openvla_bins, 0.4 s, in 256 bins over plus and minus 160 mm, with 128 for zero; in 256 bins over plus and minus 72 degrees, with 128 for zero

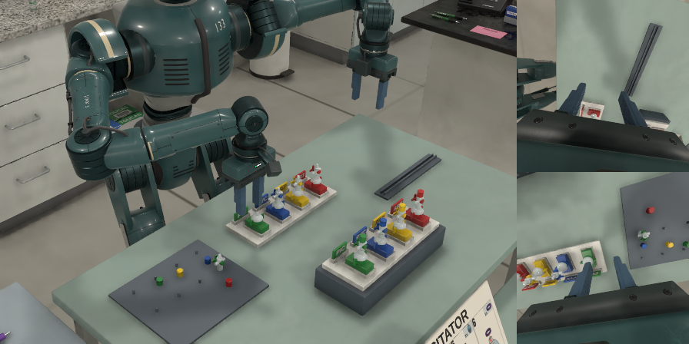R -19 66 1421, -1 84 55, -68 39 -61, 39. L 266 -178 1663, -2 84 54, 73 38 -57, 60. Base. Camera 946, 1 -84 -55

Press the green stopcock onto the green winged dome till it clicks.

90 169 92 128 128 128 90 128 128 128 128 128 128 140 128 128 128
